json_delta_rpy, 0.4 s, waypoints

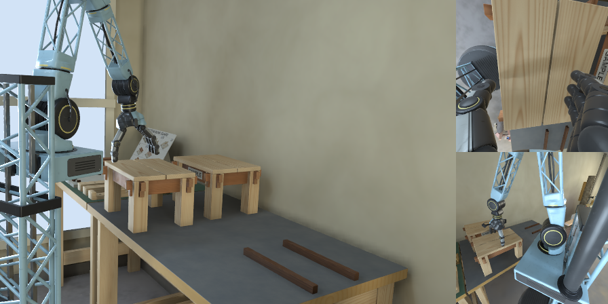R 477 14 279, 18 -4 -98, 88 -45 18, 146, tips 0 -86 176, 30 83 178, 0 83 178, -30 84 178. Base. Camera -877 -1193 565, 86 49 -15, 50 -87 5

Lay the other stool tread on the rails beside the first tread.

{"arm": {"position": {"x": 41.7, "y": 2.0, "z": 71.7}, "rotation": {"roll": 2.7, "pitch": -9.0, "yaw": 0.7}, "thumb": {"thumb_x": 0.0, "thumb_y": -0.6, "thumb_z": -0.7}, "index": {"index_x": 0.0, "index_y": 0.4, "index_z": -0.1}, "middle": {"middle_x": 0.0, "middle_y": 0.5, "middle_z": 0.4}, "ring": {"ring_x": 0.0, "ring_y": -0.1, "ring_z": 0.1}}}
